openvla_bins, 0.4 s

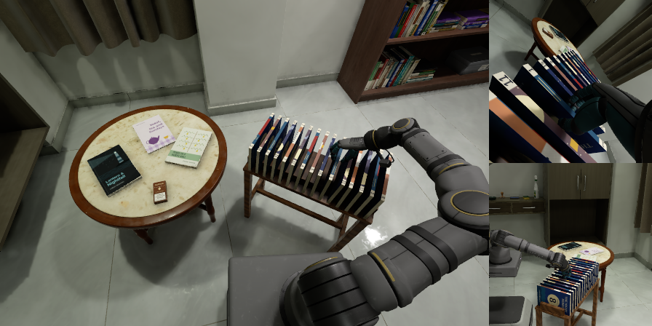R 328 -16 806, -9 55 83, -89 -42 19, 17, tips 13 25 104, 20 55 106, 5 55 105. Base. Camera 1235, 0 -60 -80

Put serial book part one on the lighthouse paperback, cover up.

127 127 128 126 129 128 20 128 132 128 128 122 128 128 122 128 128 128 128
